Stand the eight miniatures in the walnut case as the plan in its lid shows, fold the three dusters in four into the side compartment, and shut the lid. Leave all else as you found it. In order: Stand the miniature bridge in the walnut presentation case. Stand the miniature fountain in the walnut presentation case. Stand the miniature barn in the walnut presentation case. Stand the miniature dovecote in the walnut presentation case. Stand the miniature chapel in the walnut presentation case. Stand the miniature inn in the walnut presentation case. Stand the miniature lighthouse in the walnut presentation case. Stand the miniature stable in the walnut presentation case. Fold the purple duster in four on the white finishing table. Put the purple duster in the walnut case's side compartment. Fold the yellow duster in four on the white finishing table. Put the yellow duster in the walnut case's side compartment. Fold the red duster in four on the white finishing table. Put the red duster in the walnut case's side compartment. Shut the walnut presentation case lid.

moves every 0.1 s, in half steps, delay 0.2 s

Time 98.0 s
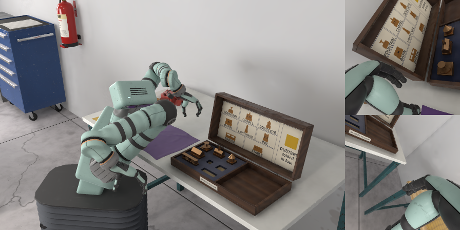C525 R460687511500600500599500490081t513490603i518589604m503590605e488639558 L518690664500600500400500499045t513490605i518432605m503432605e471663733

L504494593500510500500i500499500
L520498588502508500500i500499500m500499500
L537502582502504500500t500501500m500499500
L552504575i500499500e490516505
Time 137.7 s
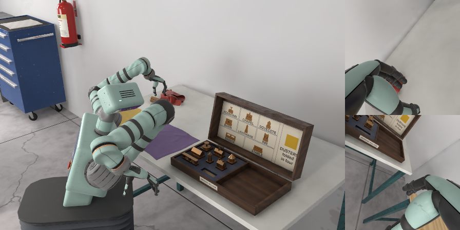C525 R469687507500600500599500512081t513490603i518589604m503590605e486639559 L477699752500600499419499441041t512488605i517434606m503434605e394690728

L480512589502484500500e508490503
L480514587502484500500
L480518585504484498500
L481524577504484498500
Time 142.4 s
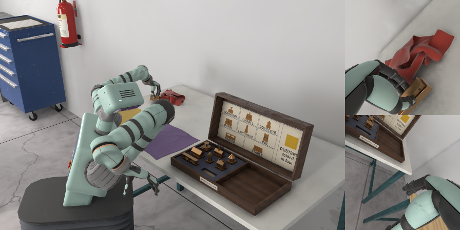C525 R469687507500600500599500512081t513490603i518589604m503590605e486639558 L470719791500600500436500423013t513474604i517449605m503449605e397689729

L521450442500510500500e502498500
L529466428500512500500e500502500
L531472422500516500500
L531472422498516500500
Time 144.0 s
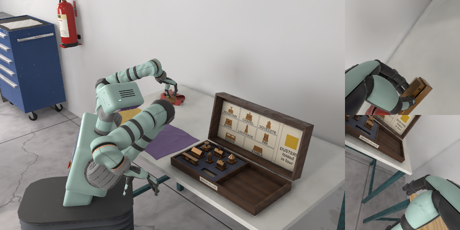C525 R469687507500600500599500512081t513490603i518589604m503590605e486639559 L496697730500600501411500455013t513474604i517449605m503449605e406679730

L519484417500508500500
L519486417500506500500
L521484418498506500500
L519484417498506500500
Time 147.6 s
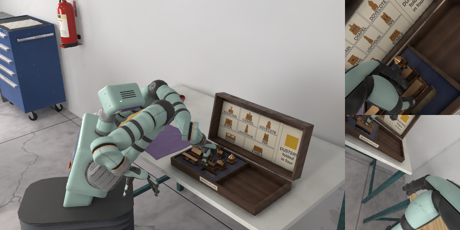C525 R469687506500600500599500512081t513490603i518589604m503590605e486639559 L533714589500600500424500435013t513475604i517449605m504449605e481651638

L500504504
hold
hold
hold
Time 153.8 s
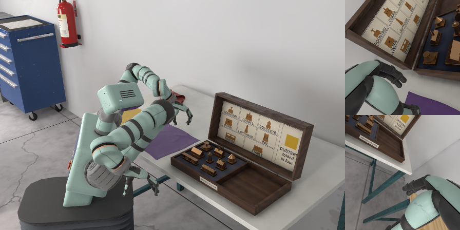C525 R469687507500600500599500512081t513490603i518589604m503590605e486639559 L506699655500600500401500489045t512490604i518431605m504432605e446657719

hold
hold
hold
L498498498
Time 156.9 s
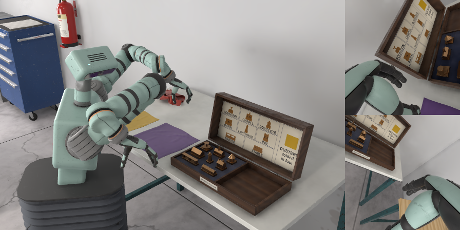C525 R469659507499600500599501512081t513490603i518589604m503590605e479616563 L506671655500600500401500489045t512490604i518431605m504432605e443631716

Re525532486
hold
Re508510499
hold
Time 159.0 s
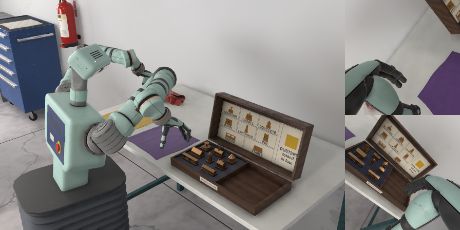C525 R500659544500600500582501557081t513490603i518589604m503590605e488621600 L465671693500600500417500444045t512490604i518431605m504432605e378631718

B498497529
B499499516
hold
hold
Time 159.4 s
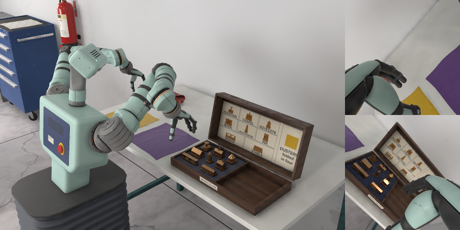C525 R504659555500600499575501566081t513490603i518589604m503590605e487621608 L453671699500600500424500435045t512490604i518431605m504432605e366631714

hold
hold
hold
hold
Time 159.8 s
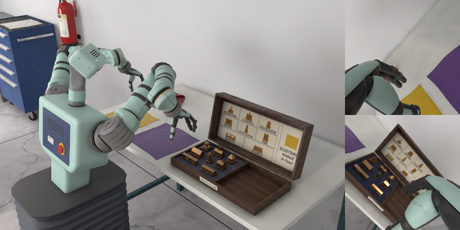C525 R505659556500600500575501566081t513490603i518589604m503590605e487621608 L452671699500600500424500435045t512490604i518431605m504432605e366631714

hold
hold
hold
R496498496500502502500
R493500491497506506500
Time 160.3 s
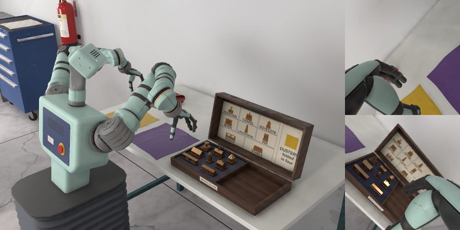C525 R504659555500600500575501566081t513490603i518589604m503590605e487621608 L452671699500600500424500435045t512490604i518431605m504432605e366631714

R489502483495514512500
R484504474494522520500
R477506470492528525500
R469504463487536531500e533536491
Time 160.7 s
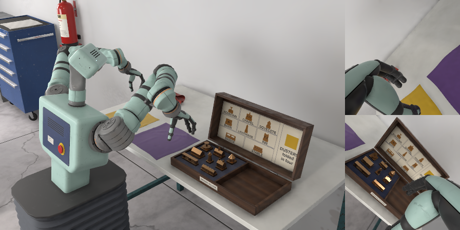C525 R502660552490599497581510558081t513490603i518589604m503590605e490624607 L452671699500600500424500435045t512490604i518431605m504432605e366631714

R459500460485546535500e537542487
R452496458480556538500e548558484
R445490459474566544500e548566478
R439482462470576545500e549570472
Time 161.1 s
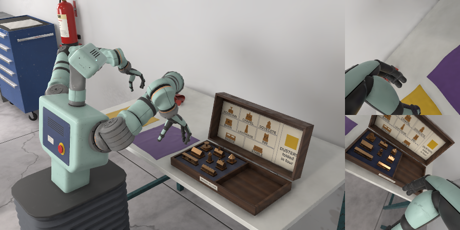C525 R493660544464593494590536525081t513490603i518589604m503590605e499633604 L452671699500600500424500435045t512490604i518431605m504432605e366631714

R432472472462586545500e552582462
R429460484454596544500e550590458
R428450500444604541500e547596448
R430442522434612538500e542598435
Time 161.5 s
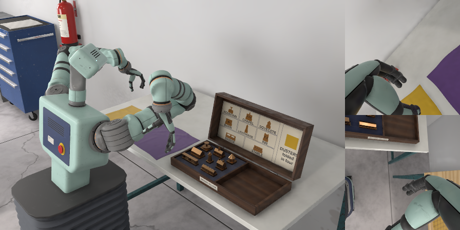C525 R478654539435576504567560457081t513490603i518589604m503590605e510649596 L452671699500600500424500435045t512490604i518431605m504432605e366631714

R438440547421618535500e535602427
R449444574407622532500e526604416
R467456603393624529500e517604405
R484472633383616530500e505600396
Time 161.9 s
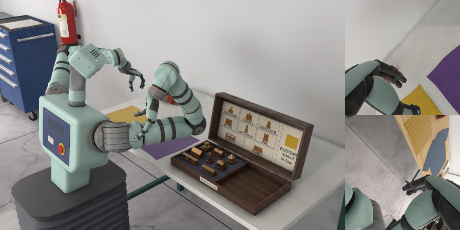C525 R464642549430568523488522403081t513490603i518589604m503590605e518670579 L452671699500600500424500435045t512490604i518431605m504432605e366631714

R497492664394590545500e495590401
R502510685438558563500e487574425
R502530699483542573500e482562450
R506560705508546569500e479554462
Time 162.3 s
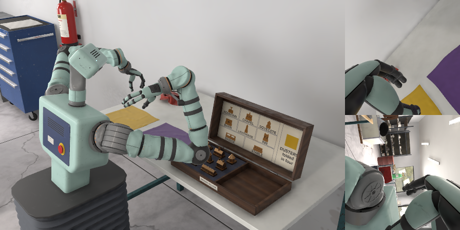C525 R462640584423561520441444441081t513490603i518589604m503590605e518688560 L452671699500600500424500435045t512490604i518431605m504432605e366631714

R508606704511558557500e477550462
R500644685506568541500e479544460
R476652651498568524500e485528467
R466616615488562517500e496504480
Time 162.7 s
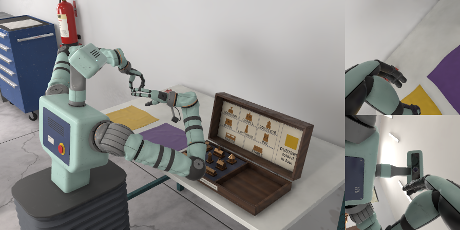C525 R463660629418523552452422460081t513490603i518589604m503590605e513699553 L452671699500600500424500435045t512490604i518431605m504432605e366631714

R485544597480558520500e508482499
R521474596469556529500e517470518
R550428597462552539500e519462532
R564414590458550546500e519458536
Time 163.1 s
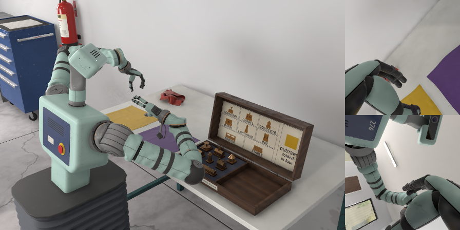C525 R462672654442522579457410493081t513490603i518589604m503590605e514697553 L452671699500600500424500435045t512490604i518431605m504432605e366631714

R565420578455548550500e515458535
R559436563453544550500e513458535
R550450551454540548500e511458535
R539466538452536544500e509460533
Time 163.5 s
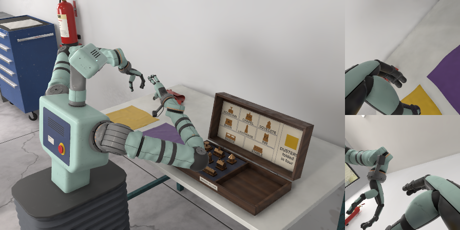C525 R477657672460533586495406534081t513490603i518589604m503590605e518686561 L452671699500600500424500435045t512490604i518431605m504432605e366631714

R530478525450534540500e505460535
R521488512449530534500e505458533
R512494499451528530500e503456528
R505500488452526524500e504454526
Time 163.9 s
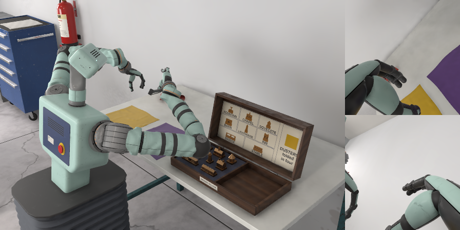C525 R484654678467553578533429562081t513490603i518589604m503590605e520677568 L452671699500600500424500435045t512490604i518431605m504432605e366631714

R500506480452524516500e502456524
R501522472453524510500e500462520
R505538466451522504500e499468514
R512556461450522500500e499478510
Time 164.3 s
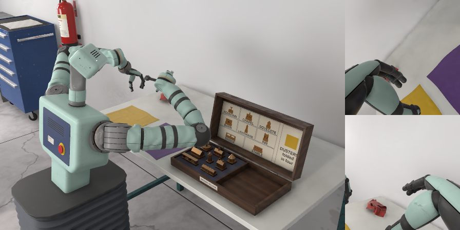C525 R486658674471574561555460574081t513490603i518589604m503590605e520668573 L452671699500600500424500435045t512490604i518431605m504432605e366631714

R518568457450522494500e499486508
R522574456453522490500e499492506
R524570454457520488500e500494502
R522560454461516486500e500496500
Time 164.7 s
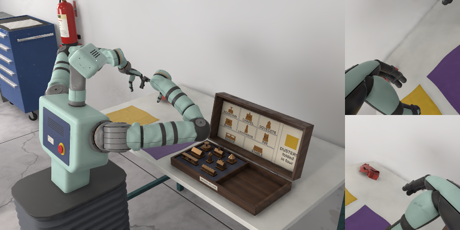C525 R490674664481592535566486573081t513490603i518589604m503590605e520665574 L452671699500600500424500435045t512490604i518431605m504432605e366631714

R520550458467514487500e500498502
R519540464471512485500e500498502
R517530467475508488500e500500504
R512522473481506490500e500500502
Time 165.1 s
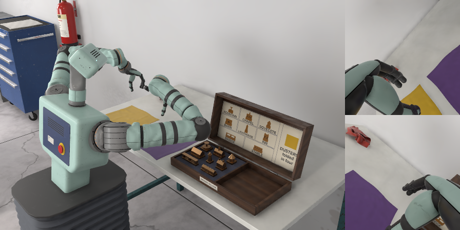C525 R495686655493599512573497568081t513490603i518589604m503590605e520665573 L452671699500600500424500435045t512490604i518431605m504432605e366631714

R510516479485504493500e500502502
R505508484491504493500e500500502
R501504490494502495500
hold
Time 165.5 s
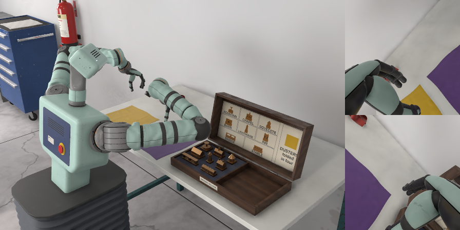C525 R498690650499600501576500565081t513490603i518589604m503590605e520664573 L452671699500600500424500435045t512490604i518431605m504432605e366631714

hold
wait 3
R498494496
hold
hold
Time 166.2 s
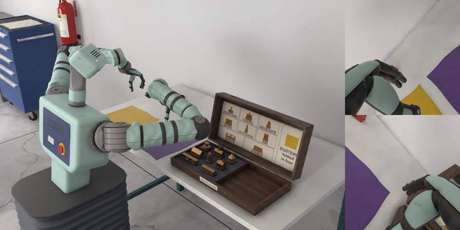C525 R498690649500600500576500565081t513490603i518589604m503590605e520664573 L452671699500600500424500435045t512490604i518431605m504432605e366631714

hold
R498502498t500501500i500499500m500499500 L502506496
R498506500t500502501i500498501m500497500 L504514496t500501500m500499500
R500514502t500509503i500495502m500496501 L509524495
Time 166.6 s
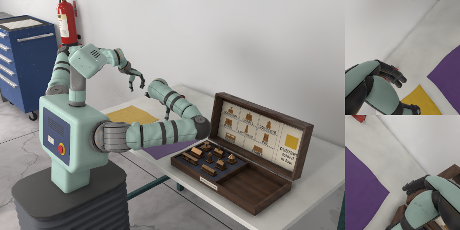C525 R498690649500600500576500565081t513490603i518589604m503590605e520664573 L452672699500600500424500435045t512490604i518431605m504432605e366631714

R502520502t500504501i500496501m500498500 L513536493i500499500
R502526502t500505501i500497501 L519548494
R502528504t500511502i500494501m500497500 L521556492t500501500m500499500
R504532504t500503500i500500499m500496500 L523562490i500499500
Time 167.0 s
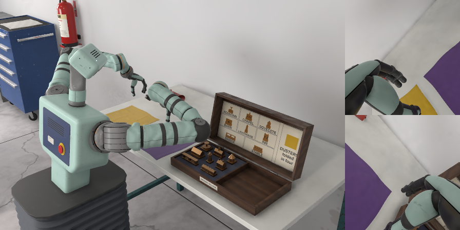C525 R498695650500600500576500565077t513495605i518582606m504586605e520668573 L456680698500600500424500435047t512490604i518431605m504431605e370635716

R504536504m500495500e494542499 L523566490t500501500m500499500
R502540504i500500499m500496500e492546499 L523568490
R502540504t500501499i500497500m500495500 L521568492i500499500m500499500
R502544502t500499499i500496500m500495500 L515570493
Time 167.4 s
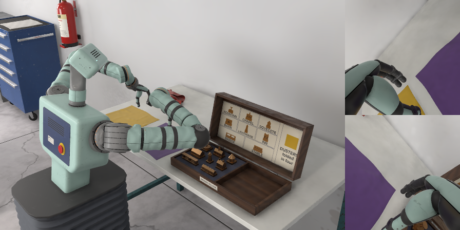C525 R499704652500600500576500565069t513500606i518581606m504582605e519675573 L461695697500600500424500435048t512491604i518430605m504430605e378641717

R500548502t500501499i500496500m500495500 L511570493
R500548500t500502500i500497500m500495500 L507568495
R500546500t500503500i500497500m500495500 L502562496
R498542500t500504500i500497500 L500556496
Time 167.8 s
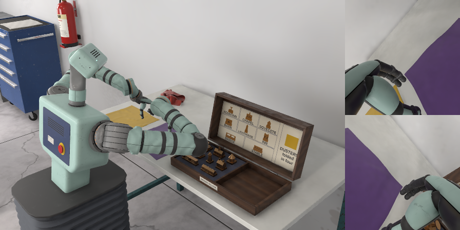C525 R500715652500600500576500565063t513500605i518576606m504576605e517683572 L464711696500600500424500435049t512491604i518429605m504429605e383651718

R498538500i500497500m500497500 L500548498
R498532500t500503500i500497500 L500540498
R500524500t500503500i500497500m500498500 L500532498
R500518498t500504500 L500522496
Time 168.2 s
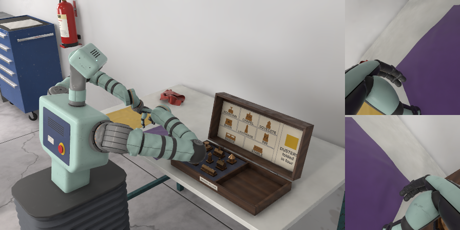C525 R500724653500600500576500565056t513504605i518573606m504572605e516689571 L464723695500600500424500435049t512491604i518429605m504429605e385658719

R498512498t500509500i500495500m500496500 L498514498
Rt499500500i500499500m500500499 L498506498
Rt500506500i500496500m500498500
R498498498t500498500i500502500m500502500
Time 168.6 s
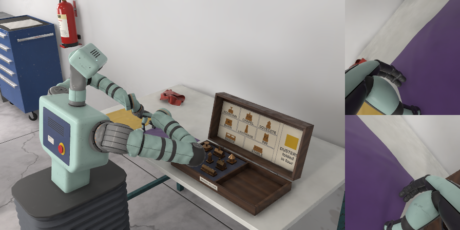C525 R500727653500600500576500565046t513510605i517569606m504569605e515691570 L465727695500600500424500435049t512491604i518429605m504429605e386661719

hold
hold
R498500500 L498500500
R498502500 L498502500
R500502498 L498504500
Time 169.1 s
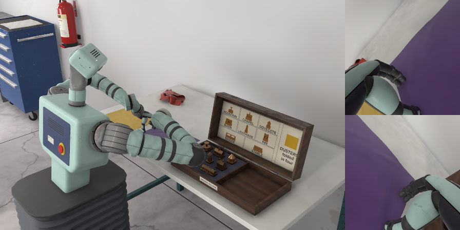C525 R500727653500600500576500565049t513509605i518571606m504571605e515692570 L465727695500600500424500435049t512491604i518429605m504429605e386661719

R500504498 L500504498
R498504498 L500504498
R498504498 L498502498
R498502500 L498502498
